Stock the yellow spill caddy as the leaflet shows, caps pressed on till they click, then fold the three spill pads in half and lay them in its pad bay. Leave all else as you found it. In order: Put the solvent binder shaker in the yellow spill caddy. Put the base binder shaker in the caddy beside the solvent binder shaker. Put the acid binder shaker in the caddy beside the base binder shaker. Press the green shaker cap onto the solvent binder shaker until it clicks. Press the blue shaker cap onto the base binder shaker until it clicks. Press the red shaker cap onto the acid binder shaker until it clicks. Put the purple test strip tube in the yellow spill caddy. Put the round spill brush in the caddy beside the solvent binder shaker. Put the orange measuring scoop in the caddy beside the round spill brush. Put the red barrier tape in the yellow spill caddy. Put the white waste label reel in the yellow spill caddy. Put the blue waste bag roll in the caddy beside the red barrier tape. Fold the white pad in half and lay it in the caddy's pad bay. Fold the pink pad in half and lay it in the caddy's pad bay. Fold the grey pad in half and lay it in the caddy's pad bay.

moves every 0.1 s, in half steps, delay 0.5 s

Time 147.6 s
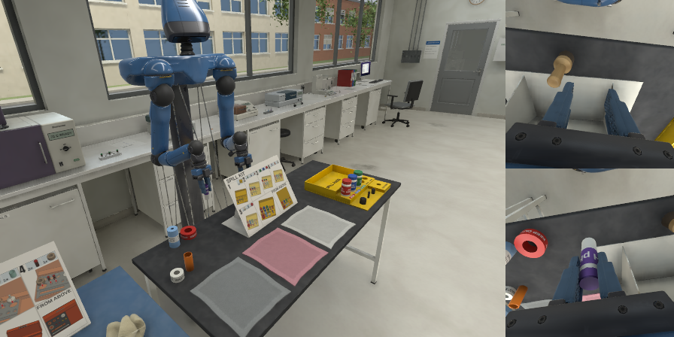C523 R436662576516598487565500576024e367633628 L486667623513598487574500568046e456636703

L499562495
L500552500
L499536502
L500518500
L500506500
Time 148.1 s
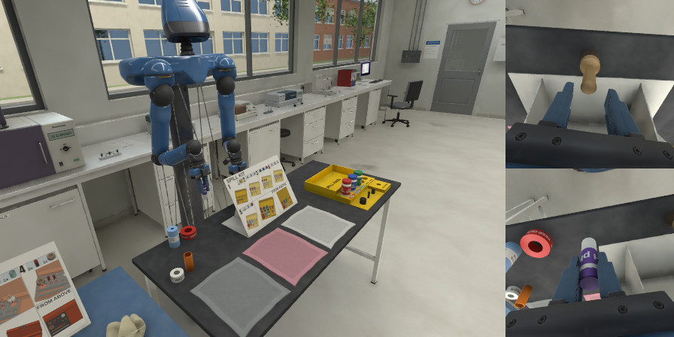C523 R435662575515598486566500575024e367633629 L479675610514598484576499565046e459636696

hold
hold
hold
hold
hold
